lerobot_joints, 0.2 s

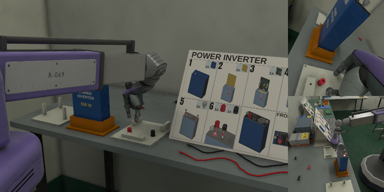R joints 24 81 181 37 -69 -78, 719 -172 62, 0 0 -100, 72 70 0, 13, tips 15 25 122, 15 70 123, 7 36 86, -9 31 78, -18 32 70. Torso joints 628. Base. Camera -546 -453 535, 94 18 -29, 18 -98 -2
{"j1.pos": 23.5, "j2.pos": 80.7, "j3.pos": 181.1, "j4.pos": 36.8, "j5.pos": -69.0, "j6.pos": -77.8, "grip.pos": 14, "thumb_x.pos": 15.0, "thumb_y.pos": 24.9, "thumb_z.pos": 122.2, "index_x.pos": 15.3, "index_y.pos": 70.1, "index_z.pos": 122.9, "middle_x.pos": 6.7, "middle_y.pos": 35.7, "middle_z.pos": 86.3, "ring_x.pos": -8.6, "ring_y.pos": 31.2, "ring_z.pos": 78.2, "little_x.pos": -18.1, "little_y.pos": 32.2, "little_z.pos": 69.9, "t1.pos": 628.0, "forward.pos": 0.0, "left.pos": 0.0, "turn_left.pos": 0.0}

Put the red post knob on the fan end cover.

{"j1.pos": 23.2, "j2.pos": 79.4, "j3.pos": 178.6, "j4.pos": 37.0, "j5.pos": -67.8, "j6.pos": -78.3, "grip.pos": 14, "thumb_x.pos": 15.2, "thumb_y.pos": 25.0, "thumb_z.pos": 122.2, "index_x.pos": 15.2, "index_y.pos": 70.2, "index_z.pos": 122.9, "middle_x.pos": 6.7, "middle_y.pos": 35.5, "middle_z.pos": 86.3, "ring_x.pos": -9.0, "ring_y.pos": 31.5, "ring_z.pos": 77.4, "little_x.pos": -17.9, "little_y.pos": 32.2, "little_z.pos": 69.9, "t1.pos": 628.0, "forward.pos": 0.0, "left.pos": 0.0, "turn_left.pos": 0.0}
